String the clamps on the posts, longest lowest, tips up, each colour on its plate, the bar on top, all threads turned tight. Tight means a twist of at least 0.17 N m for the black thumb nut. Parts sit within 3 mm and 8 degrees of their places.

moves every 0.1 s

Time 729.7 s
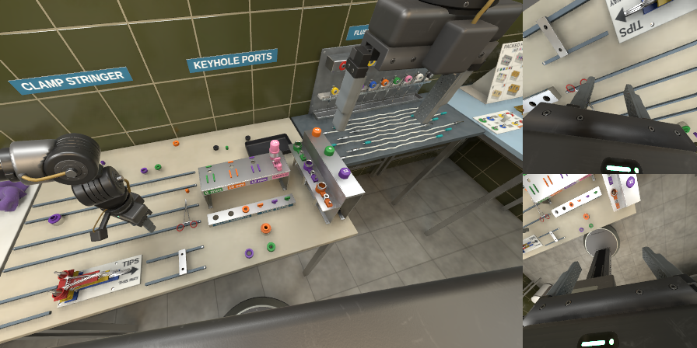C553 R543550307500600500599500513110e606487297 L412653315500600500406500534053e366559292

L537503534500473500500e536503535
L534503530500475500500e533504529
L529503526501478500500e529507523
L524501522501482500500e523503517
L518501517501487499503
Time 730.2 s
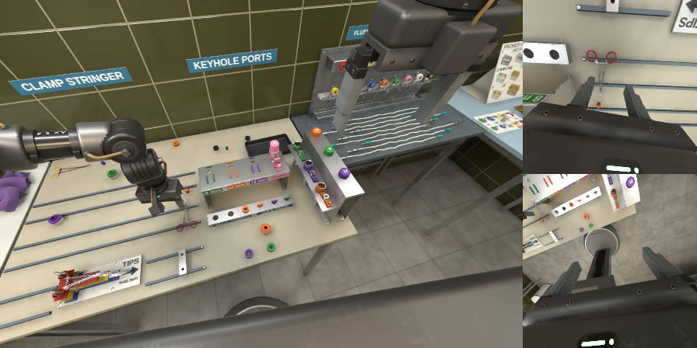C553 R543550307500600500599500513110e605487297 L430655331499600500400499491053e383562306

L512501511500491499500
L508501507500494500500
hold
L501500501
hold
hold
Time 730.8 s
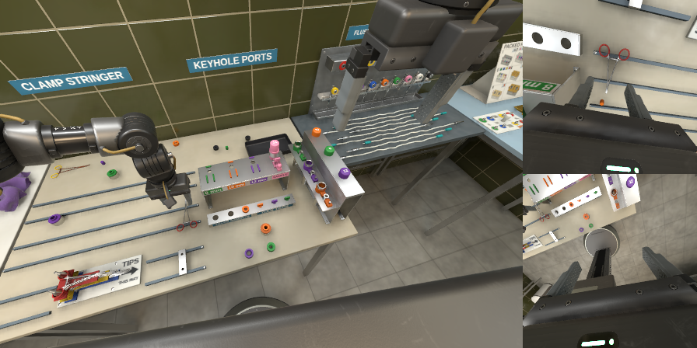C553 R543550307500600500599500513110e605487297 L435655335500600500402500479056e387562308

hold
hold
L500506499500499500492
L499514499500499500481
L498527498500498500500
L498535498500498500500
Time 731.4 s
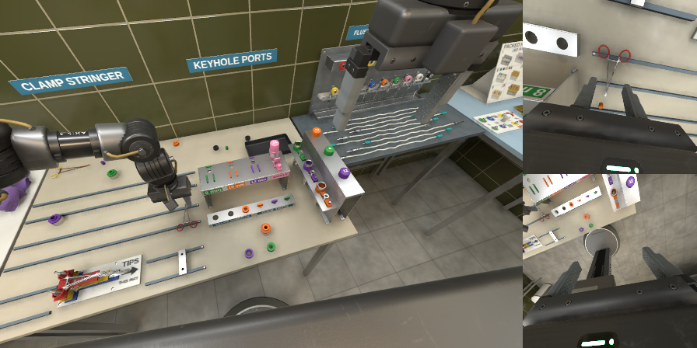C553 R543550307500600500599500513110e605487297 L434661335500600500403500477039e387566308

L499537498500498500500
L499531499
L500522500
L500513500
L501506500
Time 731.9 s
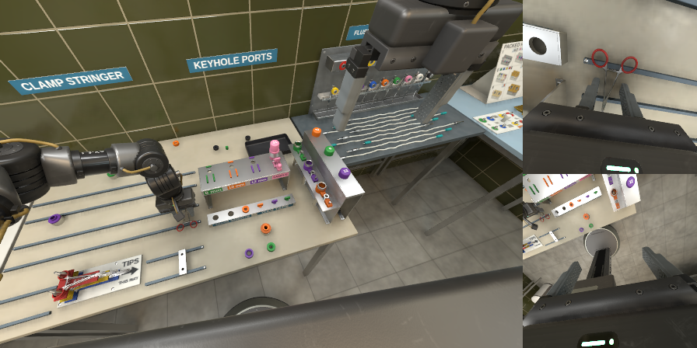C553 R543550307500600500599500513110e605487297 L434675335500600500403500475037e389576307

hold
hold
L500499500500500500478
Le501497501
hold
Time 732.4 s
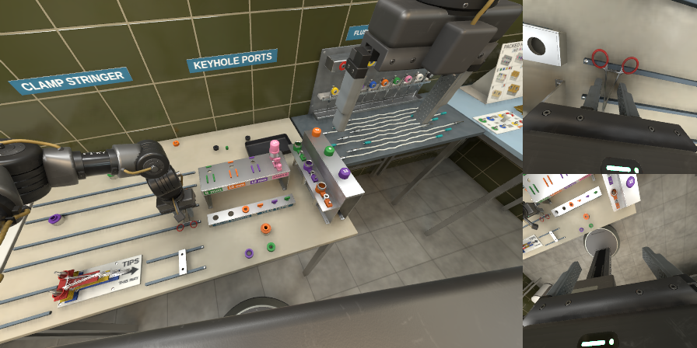C553 R543550307500600500599500513110e606487297 L434676335500600500403500475029e389576308

hold
hold
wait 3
L500493500500501500500
L499483500
L499466499500503500500
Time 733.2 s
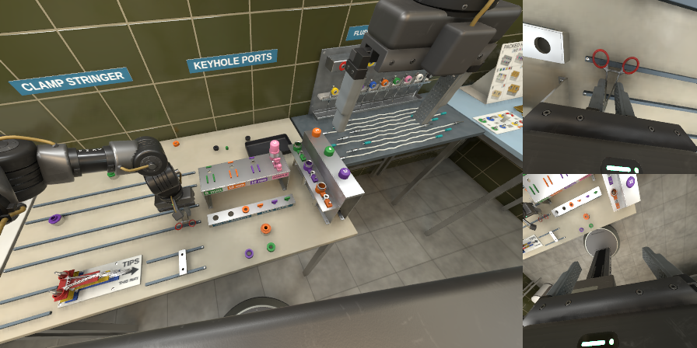C553 R543550307500600500599500513110e606487297 L434671335500600500403500476018e389574307

L497454496500506500500e489468499
L488450489500513500500e480463492
L477454479500519500500e472465484
L468471470500525500500
L461488465499528500500
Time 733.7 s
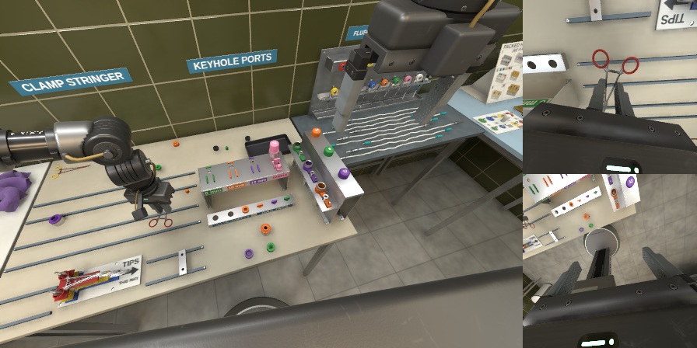C553 R543550307500600500599500513110e605488298 L424651325500600501400500508018e376558301

L458499463499529500500
L458501463499530500500
L459502462500530500500
L460502462500529500500
L459502462500529501500e469498451
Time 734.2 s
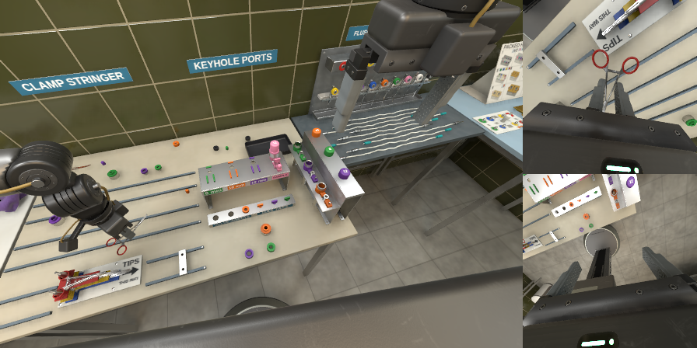C553 R543550307500600500599500513110e606488297 L402651306500600500417500556018e357558280

L459502462499530501500e472498449
L459502463500530500500e475499444
L460502464500529500500e478499442
L463501466500527500500
L468501470500524501500
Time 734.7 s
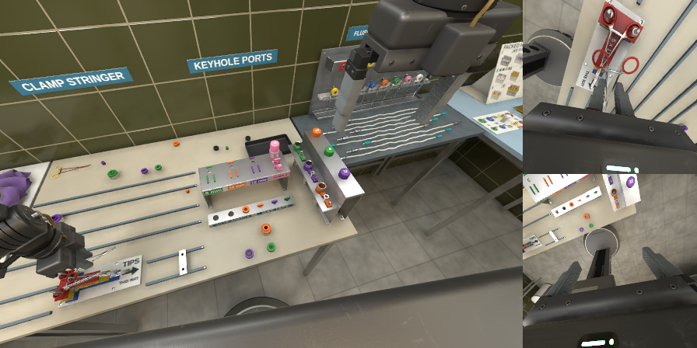C553 R543550307500600500599500513110e606488298 L382652288501600500455500589018e345557252

L474501475500519501500
L479501481500515500500
L485500488500511500500
L492500493500506501500
L496500497499503501500
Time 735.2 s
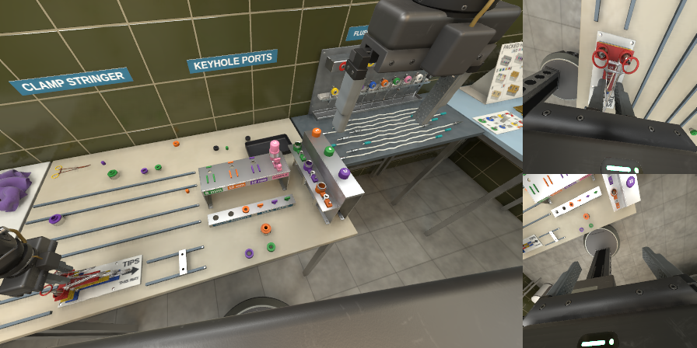C553 R543550307500600500599500513110e606488298 L374653281500600500474500597018e342558236

hold
L500500500500500500500
hold
hold
L500505500
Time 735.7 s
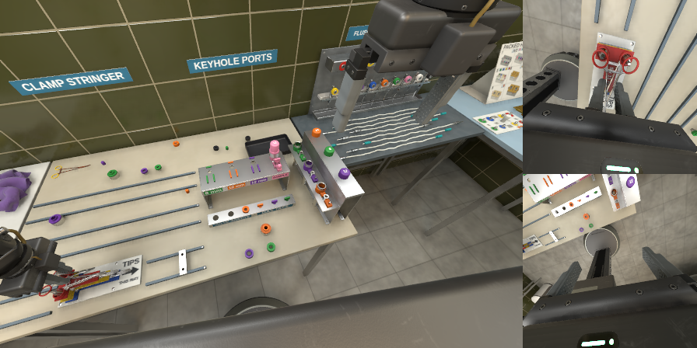C553 R543550307500600500599500513110e606488298 L374653281500600500474500597018e342558236

L500511500500501500500
L500517500
L500521500
L500518500
L500511500
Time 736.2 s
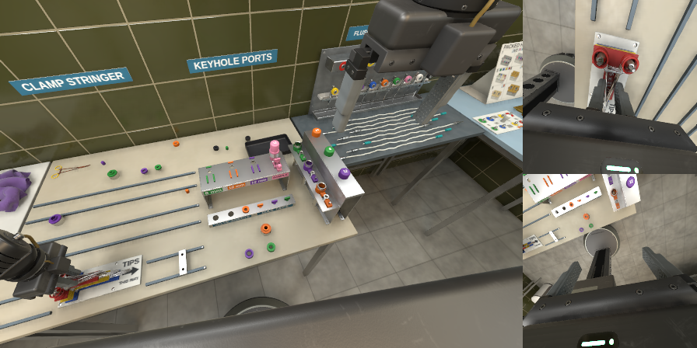C553 R543550307500600500599500513110e606488297 L374661281500600500475500597018e342560239

L500504500
L500501499500500500513
hold
hold
hold
